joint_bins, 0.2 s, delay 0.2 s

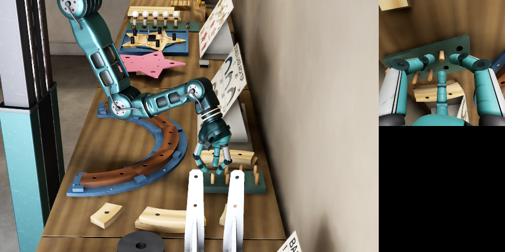R joints 16 20 99 -13 -81 -162, 514 -150 930, -1 0 -100, -80 60 1, 32, tips 0 -24 152, 21 12 152, -21 12 152. Torso joints 743. Base. Camera 635 -1575 1788, -12 88 -45, 99 15 2

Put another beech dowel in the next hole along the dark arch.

127 125 124 127 136 131 41 128 131 128 125 127 128 130 127 128 128 128 128 128
